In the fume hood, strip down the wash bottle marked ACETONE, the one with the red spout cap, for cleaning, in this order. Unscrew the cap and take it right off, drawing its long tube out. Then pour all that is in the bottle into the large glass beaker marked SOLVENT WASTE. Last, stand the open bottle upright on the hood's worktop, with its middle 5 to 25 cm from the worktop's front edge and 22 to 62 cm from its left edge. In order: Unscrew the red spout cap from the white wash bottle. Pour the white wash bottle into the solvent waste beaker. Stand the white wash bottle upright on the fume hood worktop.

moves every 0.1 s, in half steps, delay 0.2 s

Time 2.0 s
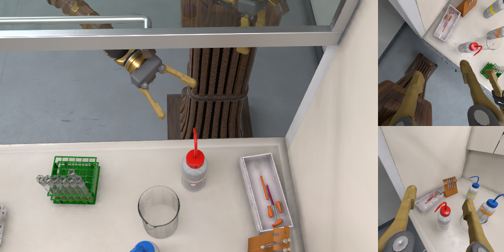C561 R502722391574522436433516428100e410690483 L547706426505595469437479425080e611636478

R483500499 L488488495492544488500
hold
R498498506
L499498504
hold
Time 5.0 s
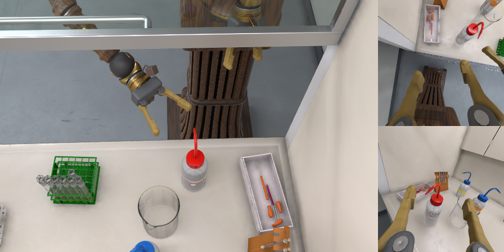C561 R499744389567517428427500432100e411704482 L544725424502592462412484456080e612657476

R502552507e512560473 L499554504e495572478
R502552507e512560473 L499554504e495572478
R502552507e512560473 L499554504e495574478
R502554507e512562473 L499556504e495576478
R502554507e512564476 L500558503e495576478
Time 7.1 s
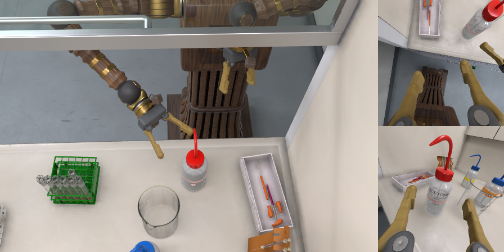C561 R502773385567517428427500432100e415732476 L544753424502592462412484456080e612687476

R567514438
R552510453
R534506471
hold
hold
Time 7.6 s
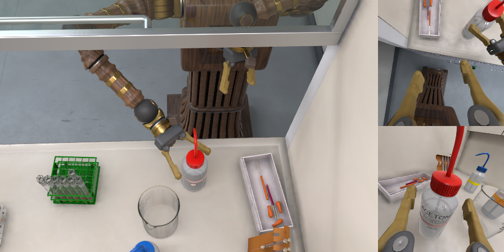C561 R515777371567518428426500432100e429730460 L544753424502592462412484456080e612687476

hold
hold
R502498504500500500460
R503496505500500500460
R503496505500500500460
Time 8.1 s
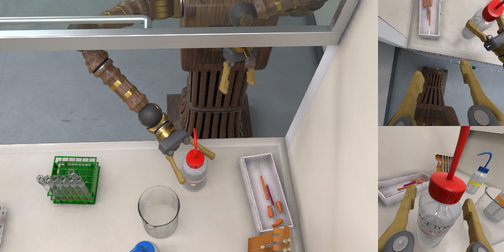C561 R517777368566517427426500433100e432730458 L544753424502592462412484456080e612687476

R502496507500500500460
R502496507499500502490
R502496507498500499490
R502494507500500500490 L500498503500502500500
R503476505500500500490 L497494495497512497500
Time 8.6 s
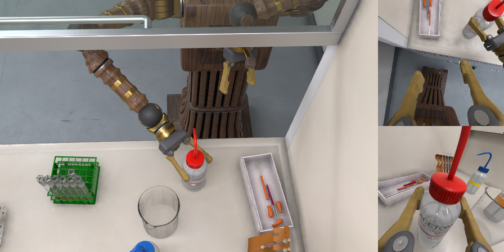C561 R517777368566518427426500433072e432730458 L544753424502592462412484456080e612687476

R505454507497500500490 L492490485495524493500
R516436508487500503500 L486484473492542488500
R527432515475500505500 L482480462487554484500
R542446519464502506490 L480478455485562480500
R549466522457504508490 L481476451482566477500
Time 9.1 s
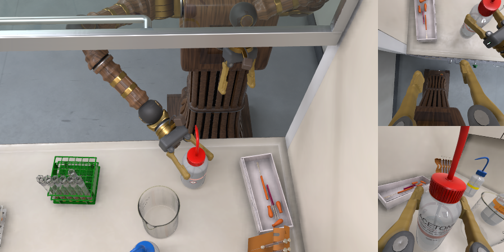C561 R517772369566516427426498433075e432727459 L543751421500591459406486469080e612688475

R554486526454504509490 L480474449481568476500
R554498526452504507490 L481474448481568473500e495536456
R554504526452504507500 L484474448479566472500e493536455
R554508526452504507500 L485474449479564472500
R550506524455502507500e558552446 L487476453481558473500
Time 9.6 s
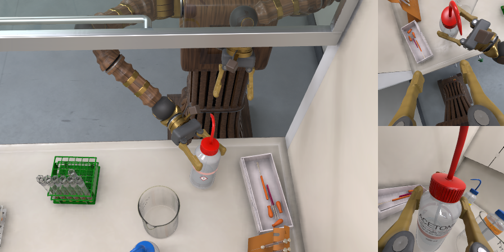C561 R526767372564498423425476438076e439723455 L539747411494587451401500512080e612691471

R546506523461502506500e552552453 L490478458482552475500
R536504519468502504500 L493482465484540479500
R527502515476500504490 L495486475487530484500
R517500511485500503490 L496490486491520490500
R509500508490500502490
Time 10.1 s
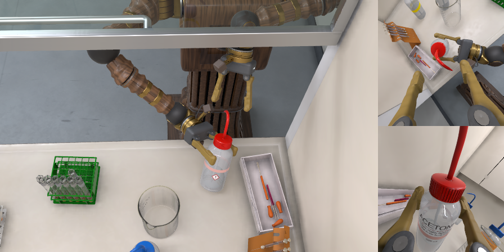C561 R535768375563480425425458448072e447730447 L537743402490582444412520544080e612694468

R503498505496500502490
hold
L500498503500500500500
hold
hold
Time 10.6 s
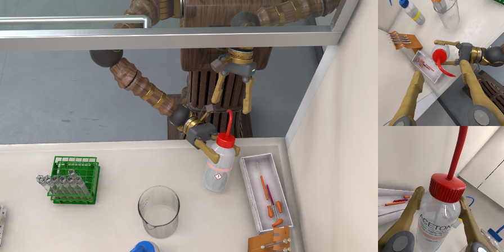C561 R537769376563477426426455450070e449731445 L537742401489581442416524549080e612694467

hold
L499516492501502498500
L499534476500506497500
L496562455501506496500
R502498504498500499500 L492582441500506497500e474566437
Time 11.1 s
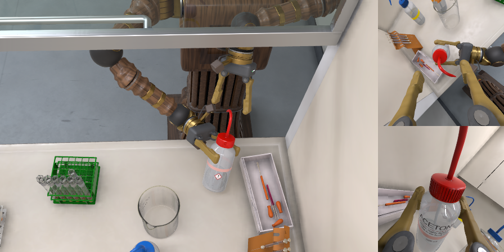C561 R537769376563477426426455450070e449731445 L537743400489581442416524549080e611694467

L488590436e468572432
L487590440e467574436
L490576450
L492560462500500500460
R499496504 L494536479500500500460
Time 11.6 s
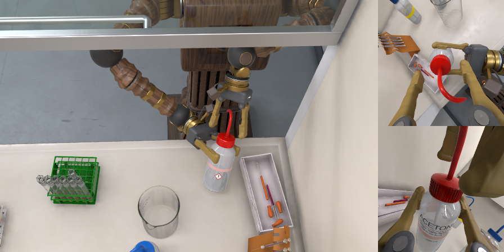C561 R537769376563477426426455451070e449732445 L535758388489581443418525552080e608702459

L498518490500500500460
L500506500500500500460
L499502504500500500460
L499502504500500500490
L500500503500498503490
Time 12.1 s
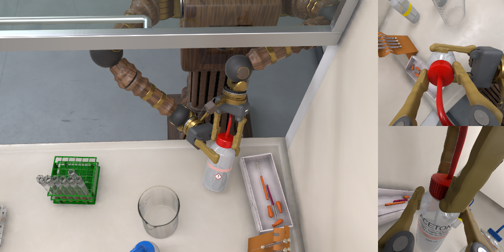C561 R537769376563477426426455451070e449732445 L535764384489581443418525552050e605706456

L499500504501482514490
L501500506504458529500
L499500504509424555500e490520484
L499498504514394577500
L500498503515374591500
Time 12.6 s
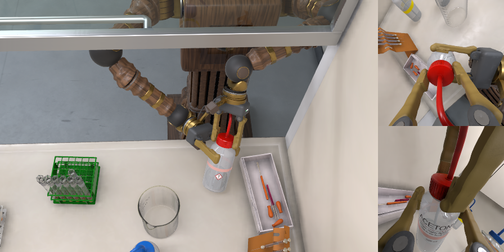C561 R537769376566478428428453449070e449731446 L535764384489581443413520545049e605706456

L500500503518364598500e490516487
L500500503518364598500
L499500504518364598500
L499500504516364599500e493516489
L499498504513364600500
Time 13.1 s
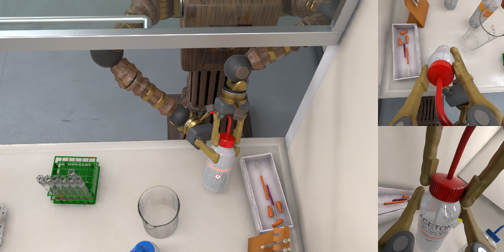C561 R537769376563477426426452452070e450731445 L535764384491582444412467467049e604704457

L500498503512364598500
L499498502510364597500e492510494
L499498502510362597500
L502498501512362596500
L502500501512362596500e484506494
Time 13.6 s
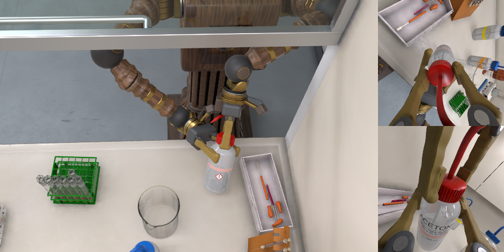C561 R537769376563475427426453452071e450732445 L534764385489583445499445417049e603703458

L502500501513362594500
L503500503516360594500
L503500503517360592500e475506495
L503500503519360593500
L503500503520362592500
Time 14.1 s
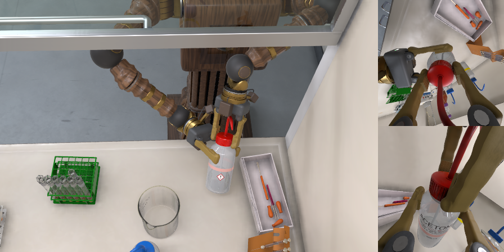C561 R537769376564475427426455450070e450732445 L534764385487582444587482454049e602700461

L503500503520362592500e470506496
L505500504520362592500
L505500504523360592500
L505500504523364592500e465510495
L505500504522378580500
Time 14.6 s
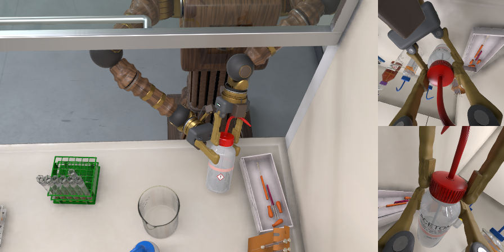C561 R537769376564477426425457449070e449732445 L534764385487580442583541538049e599695465

L503500505519396568500
L503500505514428546500
L502500504
hold
hold
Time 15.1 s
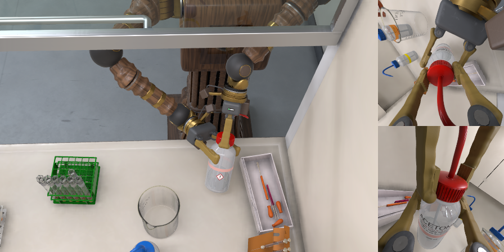C561 R537769376563478426425457449070e449731445 L534764385488580441514560579049e593692470

hold
hold
R501496506496500502529
hold
hold
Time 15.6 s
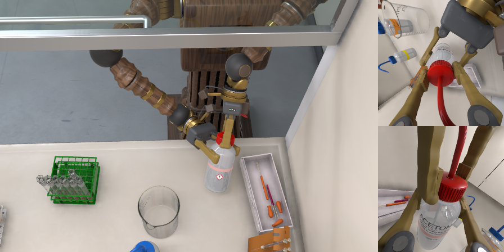C561 R537769376563478426425456450071e449731445 L534764385489580441508560580049e592691470

hold
L501496506498504499500
L501496506496520486500
L501496506493542471500e515534460
L499496504488576449500
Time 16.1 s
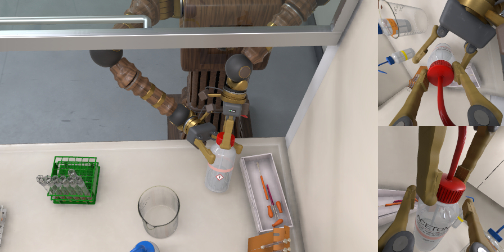C561 R537769376563477426426455450100e449731445 L535764385489581443510558581049e592692469

L499496504486604429500
L500498503482622415500
L500498503480632408500e524546452
R499498504 L501498506480636405500
L501498506480636405500
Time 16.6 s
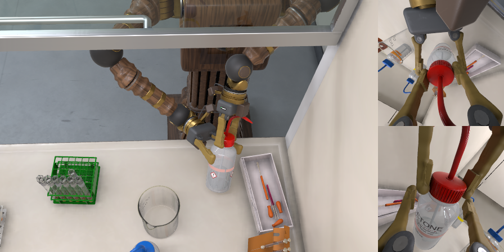C561 R537769376563477426426455450100e449731445 L535764384489582443569547555049e596695466

L502496504480636405500e517544457
L499496504480638405500
L499498504481638404500
L499498504481638404500e511544462
L502498504480638402500
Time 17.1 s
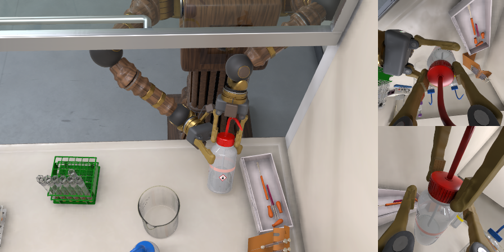C561 R537769376563477426426455450100e449731445 L535764385489582443595492471049e600698462

L499498504480636405500
L502496504481622417500e504538470
R502498504500500500460 L499498504484602429500
R501498506500500500460 L501496506488568451500
R502498504500500500460
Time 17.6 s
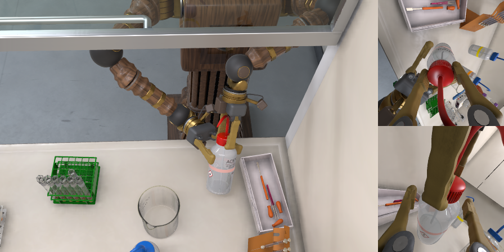C561 R537769376563477426426455450100e449731445 L535764385489582443522446419049e603701459

R499498504499500502460 L499496504496518489500
R499498504497500500490
R500498503500500500490
R500498503500500500490 L501498506500498503500
R499496504500500500490 L501498506503480515500
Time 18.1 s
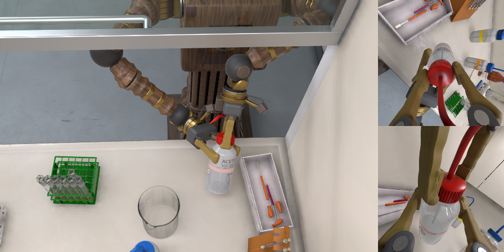C561 R537769376563477426426455451072e449731445 L535764384489581443494442419049e603702459

R499498504498500499490 L501498506506456531500
L501498506511424553500e489516485
L501496506515396572500
L501496506518376585500e485514487
L501496506520366592500
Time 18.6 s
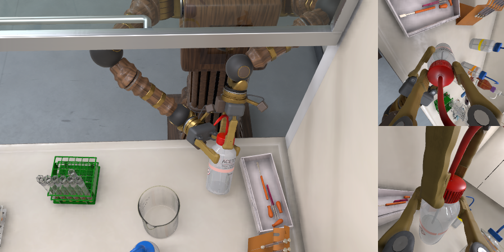C561 R537769376563477426426455450070e449732445 L534764385488581443522446419049e603701459

L501496506520362595500
L501496506519362596500e478508495
L503496505519360596500
L503496505520360595500
L503498505522360596500e470506496
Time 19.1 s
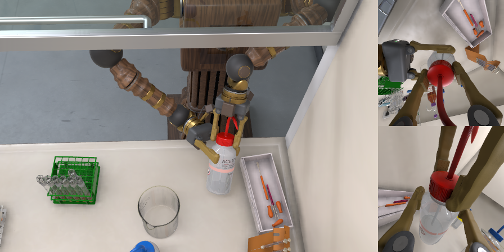C561 R537769376564476427425456450070e449732445 L534764385488581443595493470049e601699462

L501498506523360594500
L502498507523358594500e465506495
L502496507524360590500
R500496503 L502498507523374582500
L502498507522394568500
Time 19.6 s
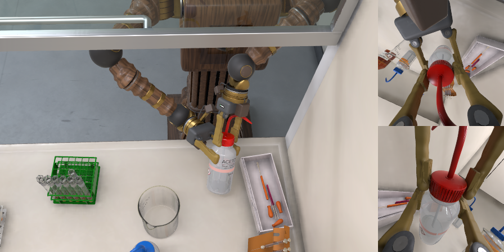C561 R537769376564477426425458448070e449732445 L534764385486580441568551553049e598695466

L501494508513428547500
L501490511505460528500e497518482
Le504520477
hold
hold
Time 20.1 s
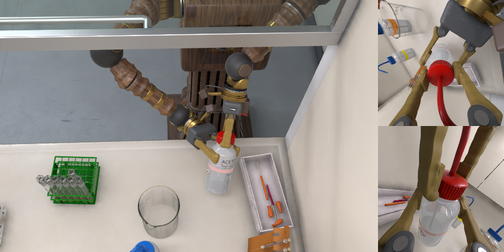C561 R537769376563477426425455451070e450732445 L535763385489581443508558581049e593692470

L501496506
hold
hold
hold
hold
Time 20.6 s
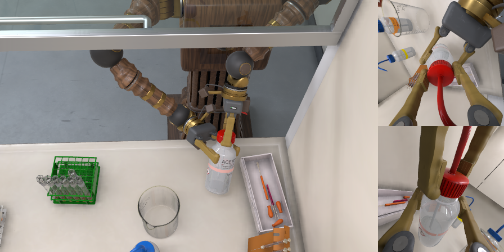C561 R537769376563477426425455451070e450732445 L535762386489581443506558581049e594692470

hold
hold
hold
hold
hold
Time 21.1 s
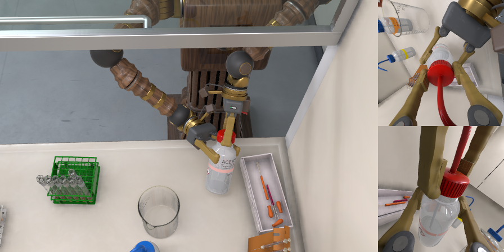C561 R537769376563477426426455451070e450732445 L535762386489581443506558581049e594691470

hold
hold
hold
hold
L501496506
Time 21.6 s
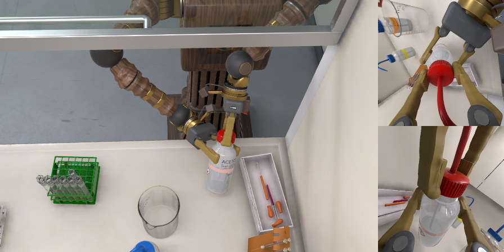C561 R537769376563477426426455451070e450732445 L535762386489581443506558581049e594691470

R498496499 L499480510
R498494490 L502458517
R495490481 L504430524
R493488471 L506406531
R493486465 L507388535e523496504
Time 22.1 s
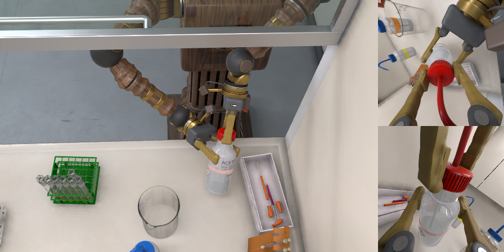C561 R536769375563477426425455451070e450732445 L535759387489581443506558581049e594691471

R491486461 L506376539
R492486460 L508372540
R492486460 L508372540
R491486464 L506382539
R488486467 L506396536e499504494
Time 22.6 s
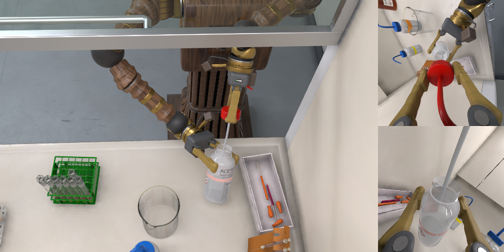C561 R535767368563477426426455451070e450731445 L536738392489581443506558581049e599686477

R473486464 L507422529501504496500e497508487
R455486460504502498500 L509452523500510487500e495512478
R439484452514506486500 L519498505496530461500e487520466
R434482448526512472500 L527538489494554432500
R447482451536518460500 L536570475492572410500
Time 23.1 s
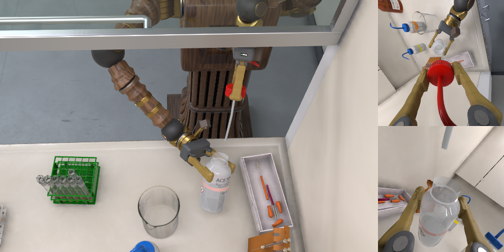C561 R531765360563477426425456450070e451731445 L538722398490582443510558581049e600683482

R464484459542522452500 L541586466493580398500
R478486466546524447500 L540588468495584394500e466542443
R485486474548524446500 L537586471499584392500e466542443
R492488478548522446500 L531582472503586390500e465544445
R497488479548522446500 L527578473506584390500e461542447
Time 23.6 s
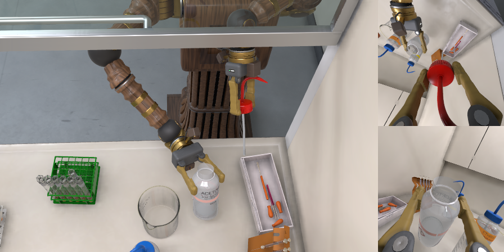C561 R522762350548482414412490453070e448731446 L544735392510579439573535559049e598685478

R497490482548522446500 L522576477508584390500e458542450
R495488481549522444500 L515572479511584390500e456542453
R494490482549522444500 L509570479511582390500e453544456
R491490482547520443500 L502566478514582389500e449548458
R488488483544520441500 L497566479515580388500e445550460
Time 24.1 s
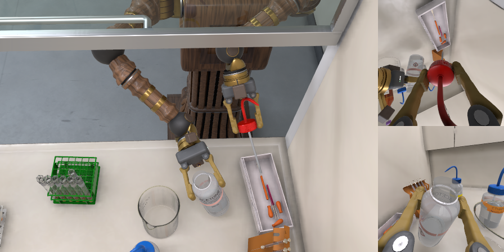C561 R521760345531498405411535471070e451728446 L549750387528567432595469509049e592689473

R483486483540518440500 L489562478517578386500e442552460
R472484484535516436500 L483562480517576386500e449560452
R460482485529516433500 L475562480518576385500e465572439
R452482486525514430500 L467562480516574383500e479582428
R449480486520514429500 L460562482516574383500e489590423
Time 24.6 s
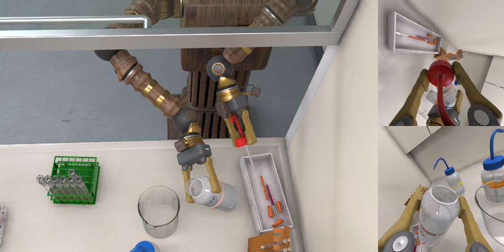C561 R518758341522515403430572495070e452725446 L548762382534551421542417464049e582694469

R451480488514512433500 L452560486513572384500e490596424
R455482489511510439500 L446560489512570382500e495600428
R464486491508508452500 L441560495508570381500e492602434
R472488493508506462500 L438562500506568380500e489602441
L436574504504566386500e487604447
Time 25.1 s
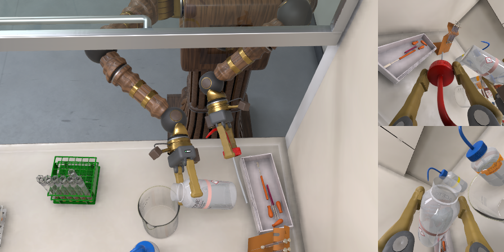C561 R509755338521517404467594510070e445730448 L540774378527536411455423455049e579707459

R490494502503502487500 L438584509503560396500e484604453
L452588507501544423500e489604457
R499498504 L469584506501528452500e490594465
L486570504e492578475
L495552503501506490500e494562482
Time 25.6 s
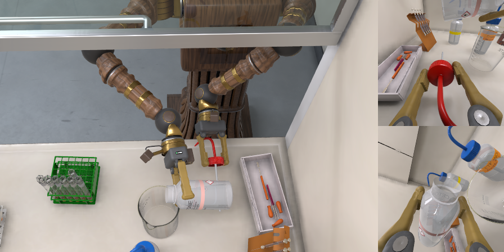C561 R506754337521517404480597513070e443732448 L529789378512525404405473481049e576723451

L499532504
hold
hold
hold
hold
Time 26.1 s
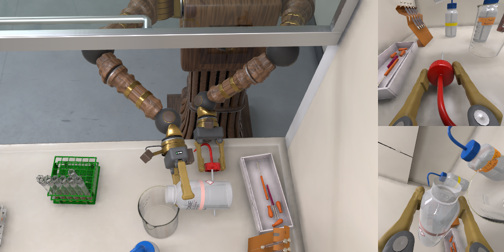C561 R506754337521517404480597513070e443733448 L528798378510525404403480485049e575731448

hold
hold
hold
L502498501
hold
